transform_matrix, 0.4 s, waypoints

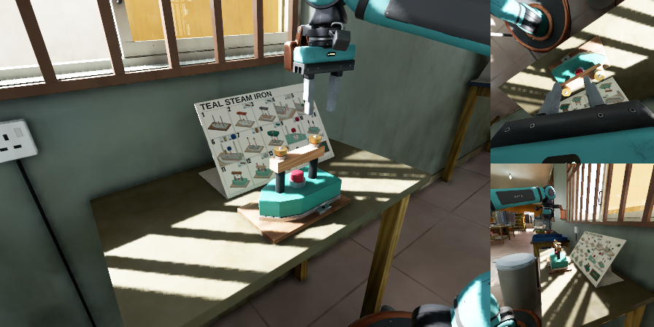R 348 199 292, 0 0 -100, 16 99 0, 42. Camera -101 584 448, 82 -37 -44, -43 -90 -5
matrix: -0.987 0.163 -0.003 0.348 0.163 0.987 -0.001 0.199 0.003 -0.001 -1.000 0.292; gripper: 0.042

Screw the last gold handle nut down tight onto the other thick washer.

done
